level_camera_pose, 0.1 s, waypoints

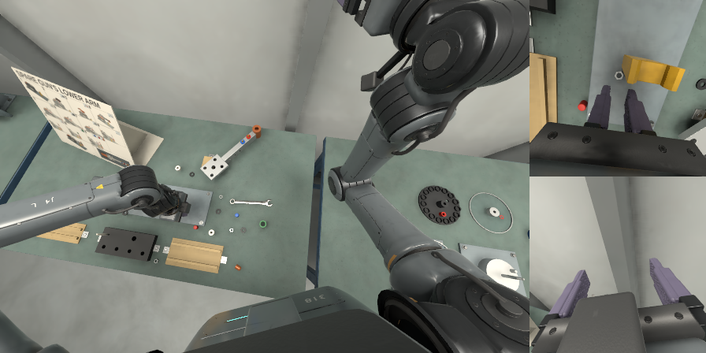R 154 153 369, -21 14 97, 98 0 21, 94. L -303 669 88, -11 99 2, 15 0 99, 24. Base. Camera 721, 0 95 31, 100 0 0
R539538342479514597598500521094 L424667272489599502515500599024 B500500500

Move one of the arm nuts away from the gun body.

R539538342479515597598500521094 L423668272489599502523500597024
